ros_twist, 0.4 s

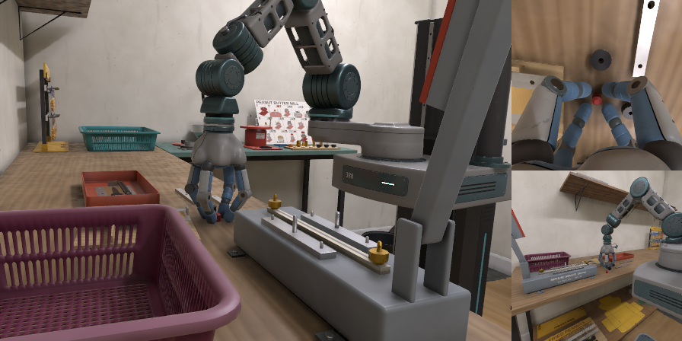R 484 -66 18, 0 0 -100, -59 80 0, 29, tips 0 -24 157, 24 0 158, 0 24 158, -24 0 158. Camera 871 664 230, -54 -83 -15, -84 54 3

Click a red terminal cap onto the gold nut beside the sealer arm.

twist: {linear: {x: 0.000, y: 0.000, z: 0.000}, angular: {x: 0.00, y: 0.00, z: 0.00}}
gripper: {position: 0.017}
thumb: {thumb_x: 0.000, thumb_y: 0.014, thumb_z: 0.001}
index: {index_x: -0.012, index_y: 0.000, index_z: 0.000}
middle: {middle_x: 0.000, middle_y: -0.017, middle_z: 0.000}
ring: {ring_x: 0.017, ring_y: 0.000, ring_z: 0.000}
